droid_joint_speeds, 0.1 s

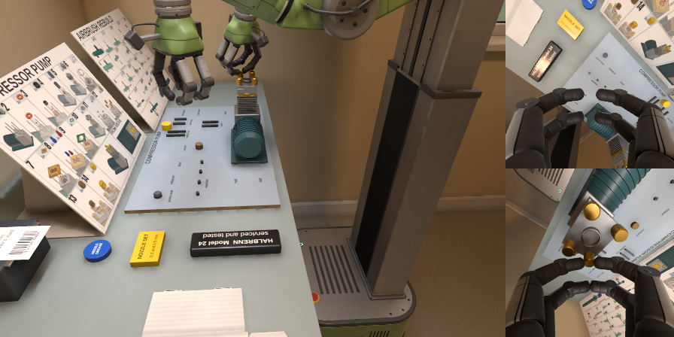R joints -34 -35 65 80 111 138 117, 390 -71 999, 17 -21 -96, 79 62 0, 11, tips 18 -14 131, 18 13 131, -18 7 129, -18 -7 129. L joints 6 -12 65 63 115 153 -120, 490 240 1039, 0 0 -100, 65 -76 0, 15, tips 19 15 131, 18 -16 131, -18 -15 130, -18 15 130. Torso joints 848. Base. Camera 390 846 1278, -4 -83 -55, -100 5 0

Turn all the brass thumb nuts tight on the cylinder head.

[-0.01, -0.02, 0.11, -0.03, -0.08, 0.08, -0.13, 0.88, -0.004, -0.011, 0.000, 0.000, 0.014, -0.001, 0.000, 0.000, 0.000, 0.000, 0.000, 0.000, 0.01, -0.01, 0.00, 0.00, 0.00, 0.00, -0.01, 0.88, 0.000, 0.000, 0.000, 0.000, 0.000, 0.000, 0.000, 0.000, 0.000, 0.000, 0.000, 0.000, 0.000, 0.000, 0.000, 0.00]
